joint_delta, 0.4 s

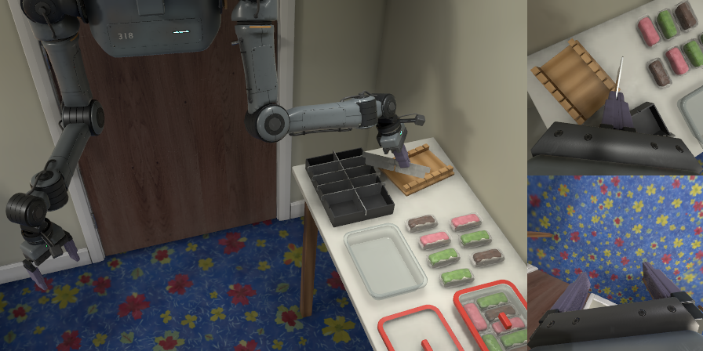R joints 2 -5 11 98 20 -97 103, 441 -296 150, 7 11 -99, 73 -68 -2, 94. L joints 32 -3 108 98 19 -66 108, 141 670 117, 21 39 -89, 88 -47 0, 1. Torso joints 628. Base. Camera 1463 115 1429, -71 7 -70, 11 99 -1

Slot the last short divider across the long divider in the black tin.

R501500500500500500500500 L564403477560605629575499 B500500500
